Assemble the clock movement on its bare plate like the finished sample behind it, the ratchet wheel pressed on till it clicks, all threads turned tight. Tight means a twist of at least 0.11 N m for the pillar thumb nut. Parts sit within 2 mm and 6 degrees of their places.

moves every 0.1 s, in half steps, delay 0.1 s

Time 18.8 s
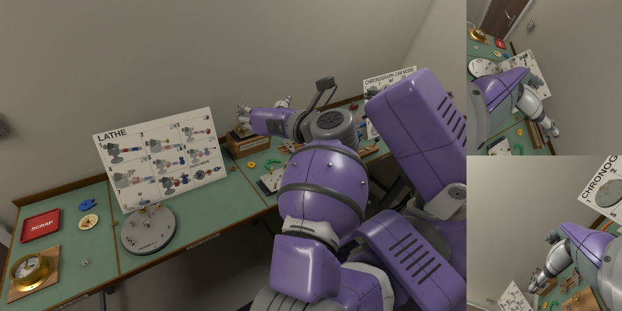C541 R644602453401494489489503599096t515488623i521606624m504606625r487607622e695670396 L524567376504520598597477501096t515512623i521394624m504394625r487393622e524576263

hold
R500496500e512492495 L500496500
R500484500e533476487 L502484498e506482495
R502468498e543458484 L502468498e511464493
R502456498e543446484 L502456498e513454491
R500446498e541438488 L500446498e515448493
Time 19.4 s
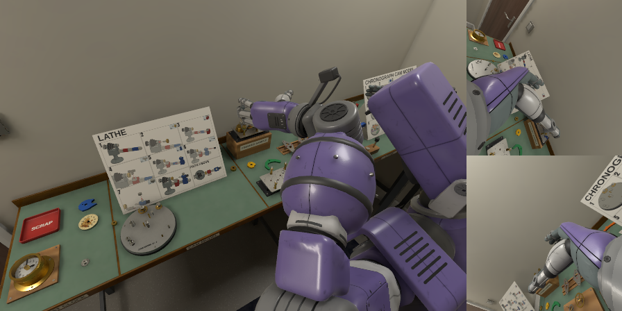C541 R644596452401494489489502599096t515488623i521606624m504606625r487607622e701665394 L524562376504520598597477501096t515512623i521394624m504394625r487393622e525572263

R500448500502500500500e531440491 L500448498502500500500e513448493
R502456500e521448490 L500456500e509452493
R500456500e519448490 L500456500e510450495
R500458500e517450490 L500458500e510452495
R500458500e513450491 L500460498e508452495
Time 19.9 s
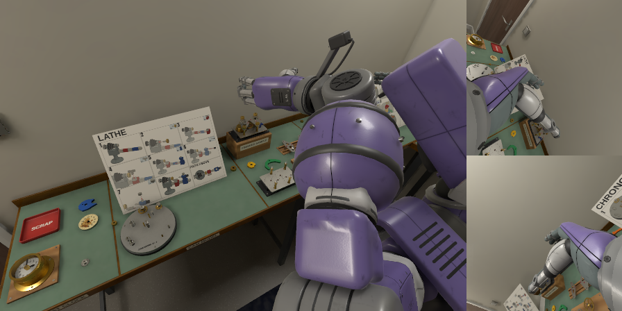C541 R644583452401495489489501599096t515488623i521606624m504606625r487607622e709649391 L524548376504519598597477500096t515512623i521394624m504394625r487393622e529559261

R500460500e513450491 L500460500e508450495
R500456500e517446490 L500456500e510446495
R500460502e519444488 L500458502e510446495
R500466502e515448485 L500466502e508448495
R498482502498500500500e512460483 L498482504498500500500e504456498
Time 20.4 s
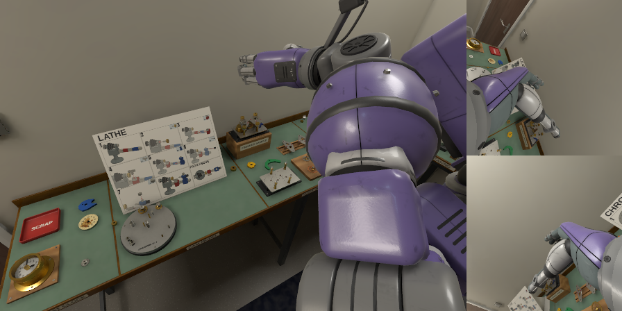C541 R644572452401494489489501599096t515488623i521606624m504606625r487607622e713634389 L524537376504519598597477501096t515512623i521394624m504394625r487393622e531545259

R498498502e511480487 L496498504e502476500
R498504502e508492495 Le500494502
Re504498500
hold
hold
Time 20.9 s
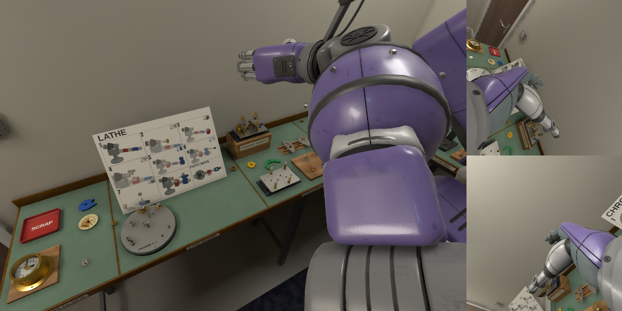C541 R644571453401494489489502599096t515488623i521606624m504606625r487607622e715629386 L524536376504520598597477501096t515512623i521394624m504394625r487393622e532539259

hold
L500502500500500498500
L500508500499502492500
L502516502499504486500e500504498
L502524502498506480500e500506496
L504532502497506472500e497508492
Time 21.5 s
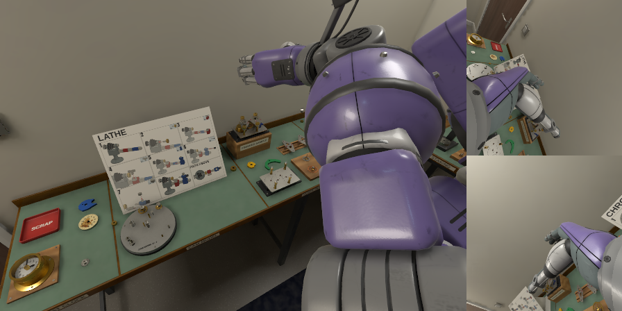C541 R644571453401494489489502599096t515488623i521606624m504606625r487607622e715629386 L524539377507520598595470499096t515512623i521394624m504394625r487393622e531540259

L506536499499508466500e493512493
L510538501500510460500e491516491
L514540501502510454500e491518491
L516540503503512445500e489522491
L518534502506512439500e489524489
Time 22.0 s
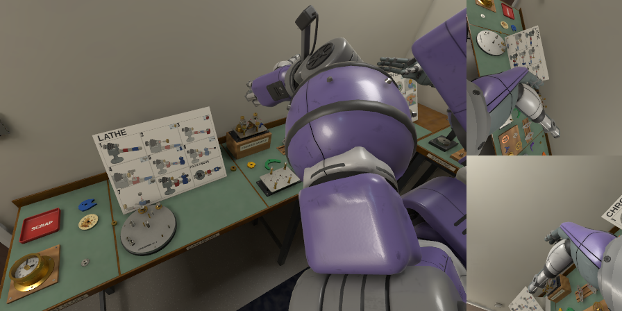C541 R644571453401494489489502599096t515488623i521606624m504606625r487607622e715629386 L527549377522514597577437491096t515512623i521394624m504394625r487393622e530543257

L518528502510510433500e489526489
L518520502512508429500e487528489
L514510503515506424500e485532491
L506500503517502420500e485534491
L492494505518498416500e485534493
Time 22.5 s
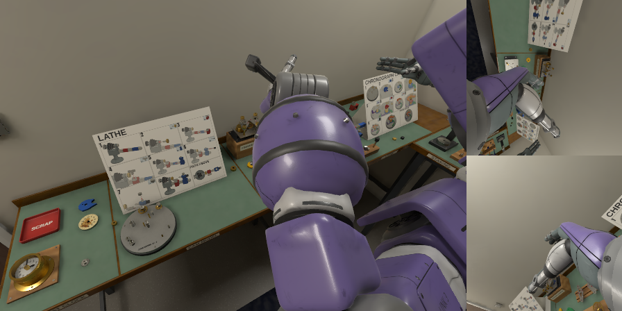C541 R644571453401494489489502599096t515488623i521606624m504606625r487607622e715629386 L532553378529484594521405477096t515512623i521394624m504394625r487393622e526551254

L478490506520494416500e485534493
L464492505520488412500e484538495
L450498507520484410500e484540495
L438508506516480412500e486536497
L424522505512476409500e486536499
